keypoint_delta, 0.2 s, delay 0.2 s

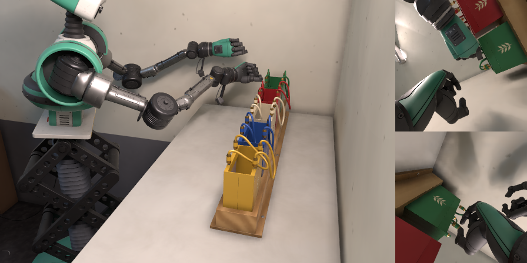R 267 445 1472, 99 7 -9, 9 4 100, 2, tips 16 34 107, 19 57 108, 6 45 63, -10 43 56, -22 42 51. L 197 362 1599, 89 4 46, -46 19 87, 10, tips 17 -29 106, 18 -65 108, 7 -43 74, -10 -40 66, -21 -39 59. Base. Camera 641, 0 42 91, 100 1 0

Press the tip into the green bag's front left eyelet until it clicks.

R455459474499498491500499508t501496500i499508500m500499508r500498506l501498505 L499499500502499495498501503t500500500i500500500m500500500r500500499l501500500 B500500500
